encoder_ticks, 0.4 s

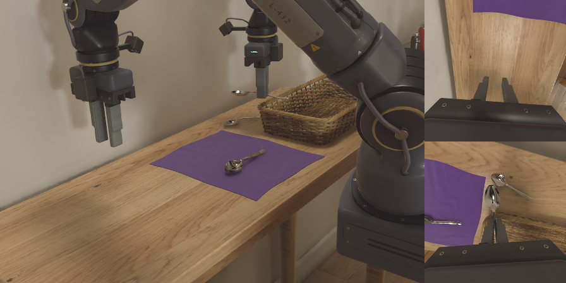R joints -10 40 7 91 -29 58 15, 499 -113 98, 0 0 -100, 30 -95 0, 6. L joints 22 32 19 83 -33 67 -84, 516 329 130, 0 0 -100, -100 1 0, 28. Torso joints 481. Base. Camera -180 867 452, 60 -71 -37, -77 -63 -5
1939,2502,2131,3088,1720,2707,2223,6,2301,2416,2261,2997,1676,2806,1096,28,481,0,0,2048

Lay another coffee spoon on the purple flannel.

1895,2544,2249,3120,1647,2720,1994,0,2301,2415,2261,2997,1677,2807,1096,28,481,0,0,2048
